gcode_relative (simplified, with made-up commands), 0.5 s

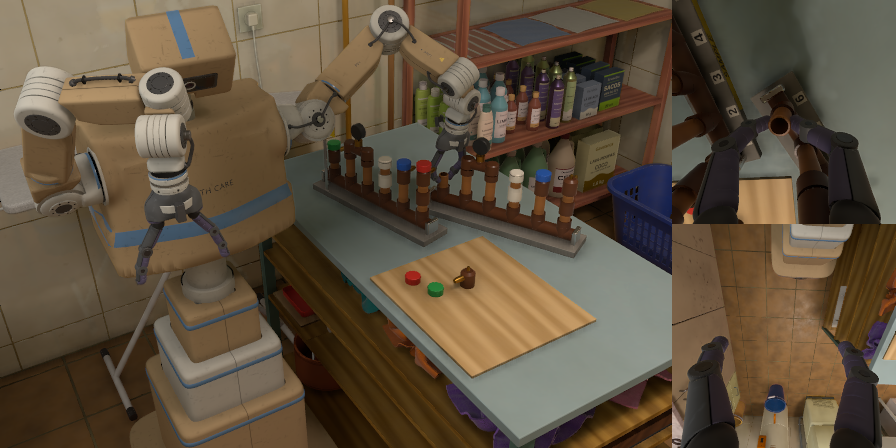R 383 -143 1116, 0 0 -100, 0 100 0, 126, tips 0 -74 146, 0 74 147. L 62 651 898, -18 -3 -98, 6 100 -4, 16, tips 0 13 143, 0 -20 146. Base. Camera 1409 -399 1826, -75 40 -53, 49 87 -4

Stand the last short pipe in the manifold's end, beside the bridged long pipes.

T1 G91 G1 X0.0 Y-0.4 Z0.0
T2 G91 G1 X-1.2 Y0.8 Z0.5 A0.4 B-0.1 C0.0 S26.0
T2 M100 (thumb) 0.0 44.2 27.2
T2 M100 (index) 0.0 -62.4 47.1
